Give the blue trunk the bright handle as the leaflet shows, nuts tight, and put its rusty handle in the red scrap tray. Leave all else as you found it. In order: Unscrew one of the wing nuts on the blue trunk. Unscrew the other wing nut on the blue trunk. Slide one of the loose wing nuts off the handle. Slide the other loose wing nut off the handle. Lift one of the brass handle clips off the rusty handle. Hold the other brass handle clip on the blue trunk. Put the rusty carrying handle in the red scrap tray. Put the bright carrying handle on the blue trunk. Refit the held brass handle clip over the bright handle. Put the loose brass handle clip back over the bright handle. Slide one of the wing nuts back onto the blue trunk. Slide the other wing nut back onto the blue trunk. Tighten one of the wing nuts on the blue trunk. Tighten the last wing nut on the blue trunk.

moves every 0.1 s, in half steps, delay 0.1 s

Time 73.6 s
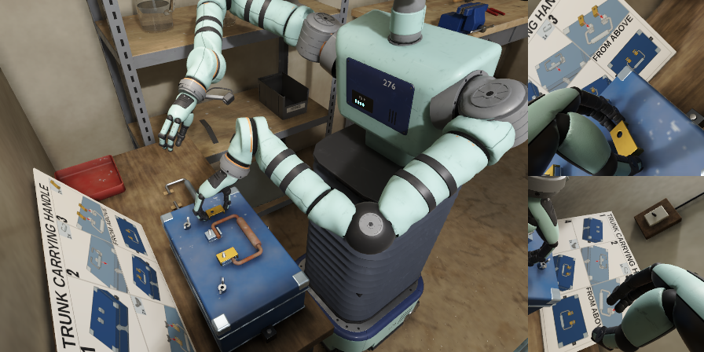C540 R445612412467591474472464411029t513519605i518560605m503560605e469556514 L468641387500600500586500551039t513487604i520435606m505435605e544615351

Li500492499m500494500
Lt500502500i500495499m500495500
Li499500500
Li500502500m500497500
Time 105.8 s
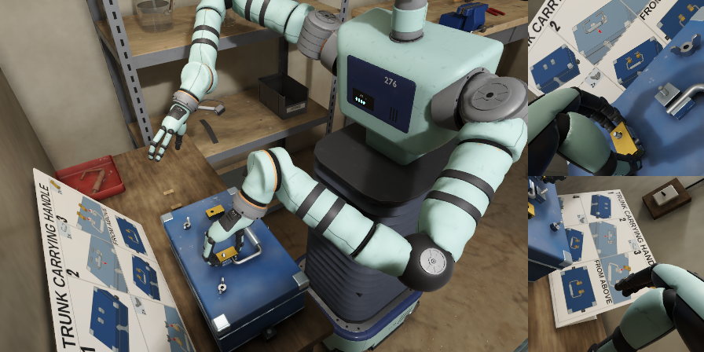C540 R436625422464591478470467410081t513490603i518586605m503589605e470555516 L478639355501600498585500553035t512485605i520438606m505437606e561615333

hold
hold
L502498499t500496499i500503499m500502499
Lt500499500i500501500m500501500
Lt500501500i500499500m500499500
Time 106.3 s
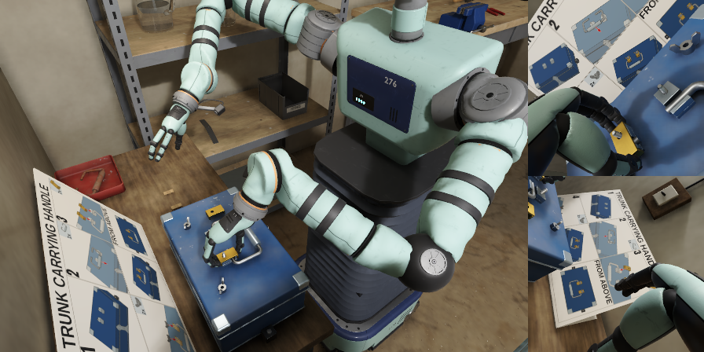C540 R436625422464591478470467410081t513490603i518586605m503589605e470555516 L478640355501600498585500553035t512486605i520438605m505437605e561615333

Lt500501500i500498500m500498500
Lt500502500i500497500m500497500
Lt500503500i500497500m500497500
Lt500507500i500492500m500493500
Lt501505500
L503496501i500496500
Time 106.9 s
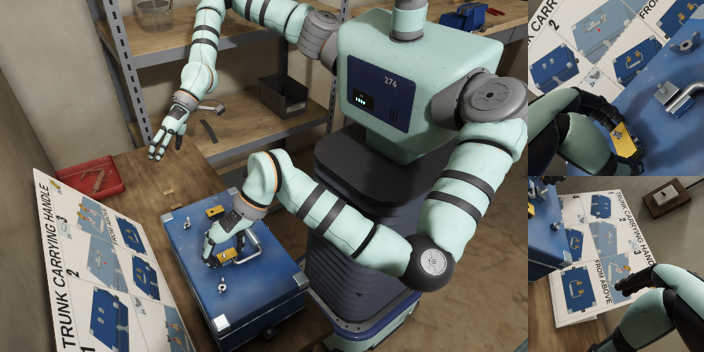C540 R436625422464591478470467410081t513490603i518586605m503589605e470555516 L478640355501600498585500552045t512490605i520432606m505432606e561615333

hold
L503484501
L503464501
L497458515e476482498
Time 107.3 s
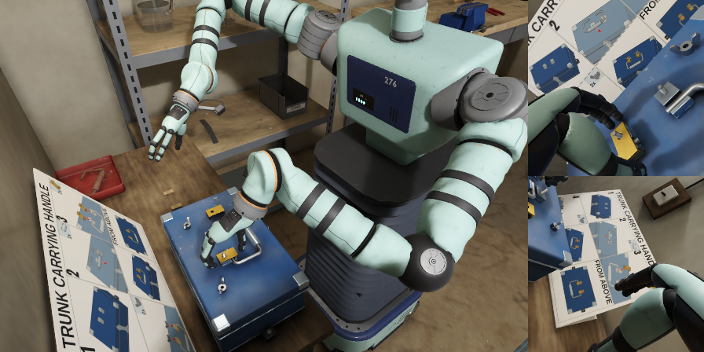C540 R436625422464591478470467410081t513490603i518586605m503589605e470555516 L478639355501600498585500552052t513493605i520428606m505428606e561615333

Re499498494 L490464543
R503498501 L482476568503502501500
L475484589
L476498593
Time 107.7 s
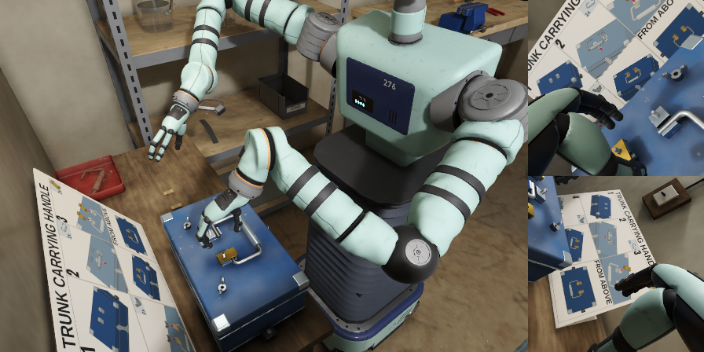C540 R436625422464591478470467411081t513490603i518586605m503589605e470555515 L476632362501600498585500552052t513493605i520428606m505428606e553612336

L478504585501502502500
L483508570
L488512551503502501500
L493510532
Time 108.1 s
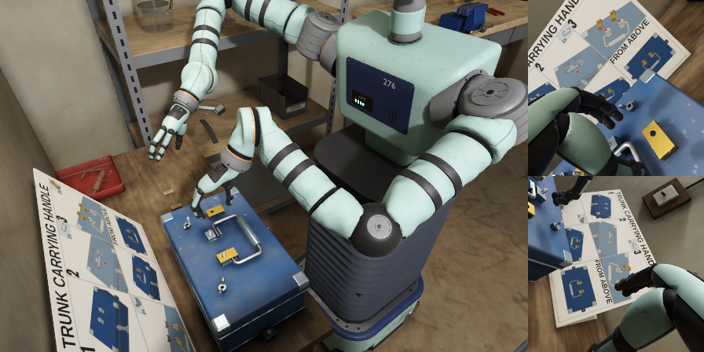C540 R436625422464591478470467411081t513490603i518586605m503589605e470555515 L470633383500600499586500551052t513493605i520428606m505428606e544611348

L499504514
hold
hold
L503496498
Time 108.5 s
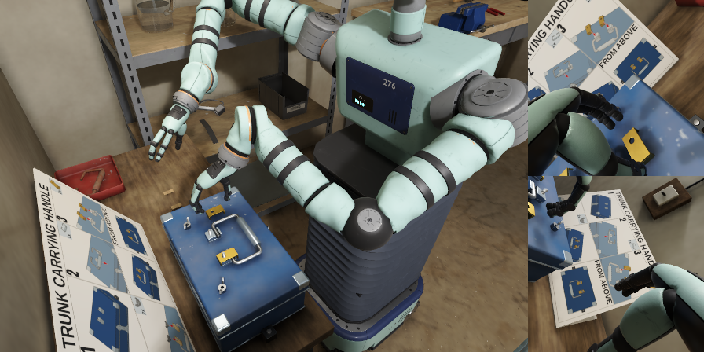C540 R436625422464591478470467410081t513490603i518586605m503589605e470555515 L468635387500600500586500551052t513493605i520428606m505428606e542612351

hold
hold
L503496498
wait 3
L502510499
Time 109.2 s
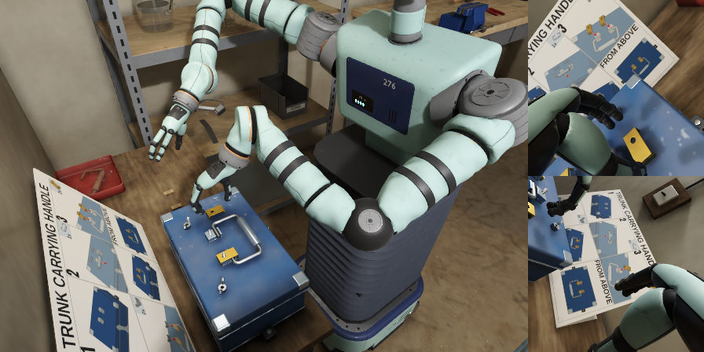C540 R436625422464591478470467411081t513490603i518586605m503589605e470555515 L468635387500600500586500550052t513493605i520428606m505428606e542612350

L502524499
L503526501
L504522500
L504512500
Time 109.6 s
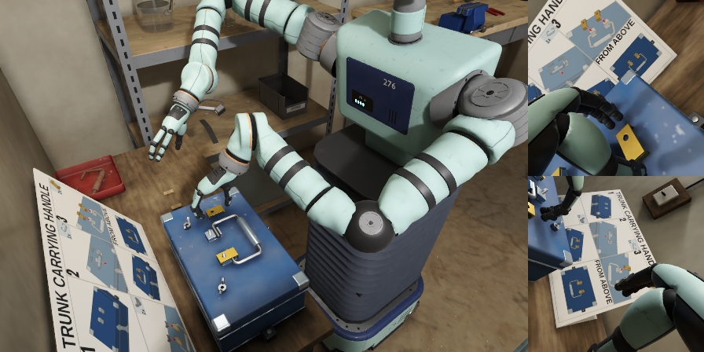C540 R436625422464591478470467411081t513490603i518586605m503589605e470555515 L468639387500600500586500550052t513493605i520428606m505428606e543614351

hold
hold
Lt500497500i500502500m500503500
Lt500495500i500504500m500505500
hold
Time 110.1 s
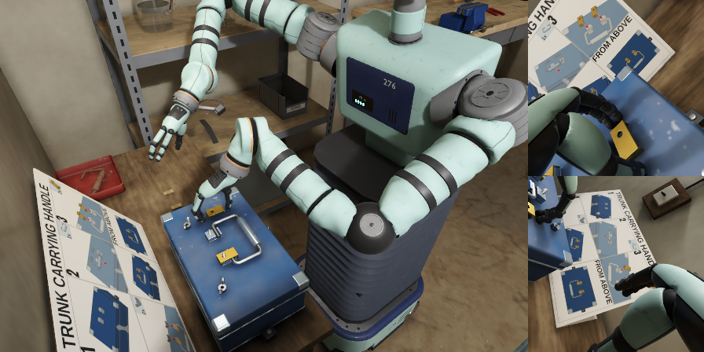C540 R436625422464591478470467411081t513490603i518586605m503589605e470555515 L468641387500600500586500551051t513492605i520429606m505428606e544615351

Lt500496500i500505500m500505500
Lt500496500i500505500m500505500
Lt500496500i500505500m500505500
Lt500496500i500506500m500505500
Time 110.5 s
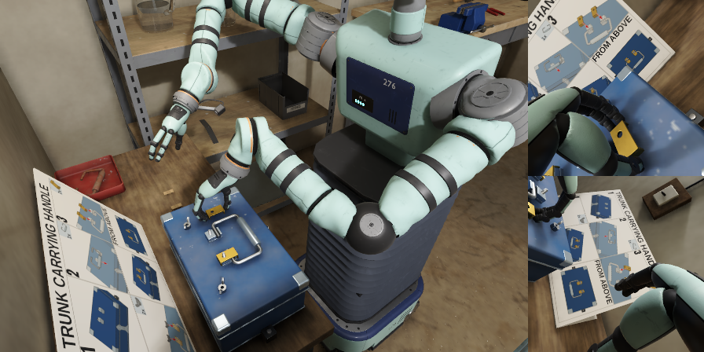C540 R436625422464591478470467410081t513490603i518586605m503589605e470555515 L468641387500600500586500550040t513487605i520435606m505434606e544615351

Lt500501500i500506500m500505500
Lt500497499i499502499m500501499
Lt500492499i499502499m500502499
L502496499t501489498
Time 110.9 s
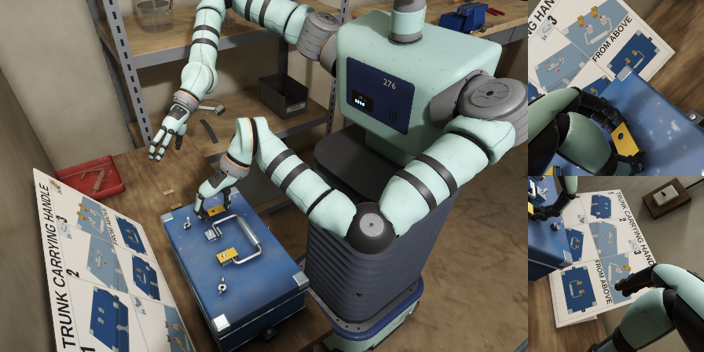C540 R436625422464591478470467411081t513490603i518586605m503589605e470555515 L468641387500600500586500550036t513488605i521439606m505438606e544615351

L502482499i500504499m500503499
L504470495m500504499
L505468481t500492499
L505474465
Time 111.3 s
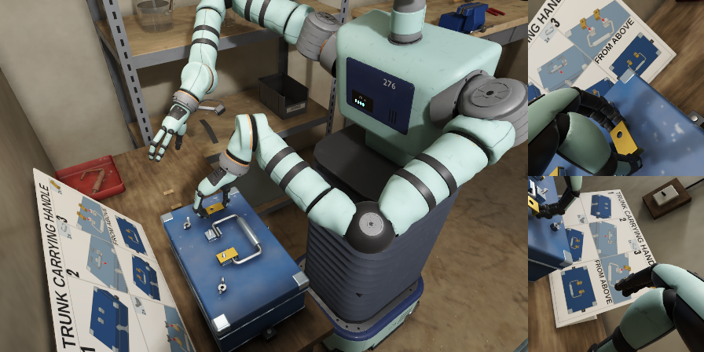C540 R436625422464591478470467411081t513490603i518586605m503589605e470555515 L468638386500600500586500550035t513485604i520437605m505437605e544614350

L505486446498498501500
L506498436
L506502443
L505500458
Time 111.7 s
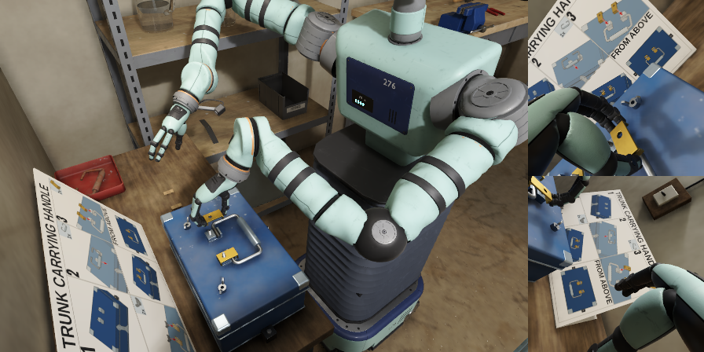C540 R436625422464591478470467410081t513490603i518586605m503589605e470555515 L469636375500600500586500551035t513485604i520438605m505437605e547613344

L504498479
L503496494
hold
hold
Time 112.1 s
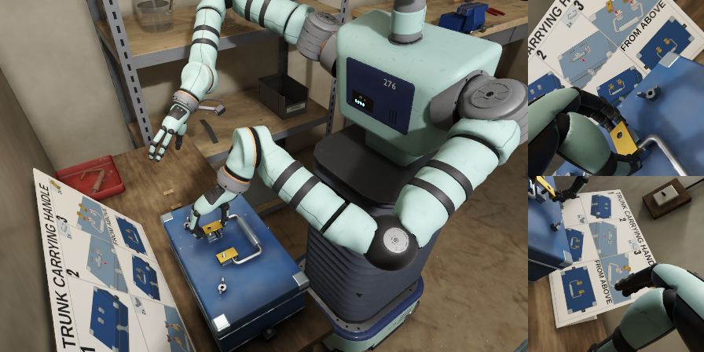C540 R436625422464591478470467411081t513490603i518586605m503589605e470555515 L469636370500600500586500551035t513485604i520438605m505437605e549613341

L503498501499498498500
L503500501498498497500
L503500501498498497500
L503502501
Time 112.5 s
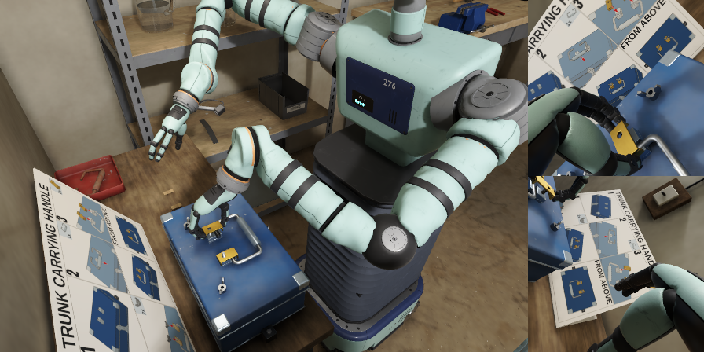C540 R436625422464591478470467410081t513490603i518586605m503589605e470555515 L469636370501600499585499552035t513485604i520438605m505437605e549612342

L503504501
L503506501
L503506498
L503504498
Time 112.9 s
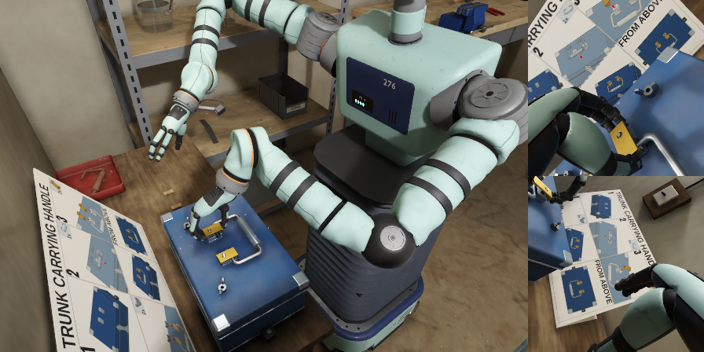C540 R436625422464591478470467411081t513490603i518586605m503589605e470555515 L469638370502600498585499552035t513485604i520438605m505437605e549613342

L503504501
L503504501
hold
hold
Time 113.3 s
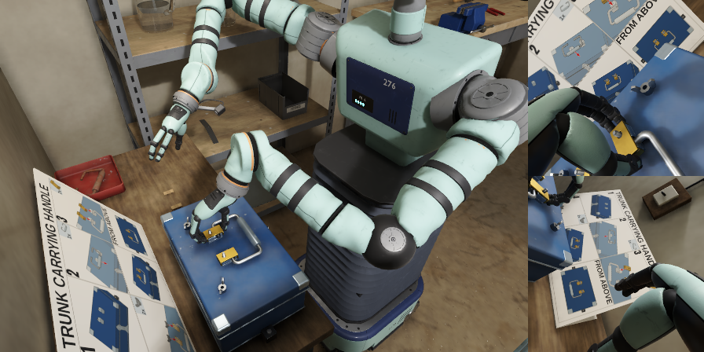C540 R436625422464591478470467410081t513490603i518586605m503589605e470555515 L469640370502600498585499552035t513485604i520438605m505437605e549614342

hold
L503498501t501496500i500502500m500502500
Lt501500500i500501500m500501500
Lt500501500i500499500m500499500
Lt500501500i500498500m500498500
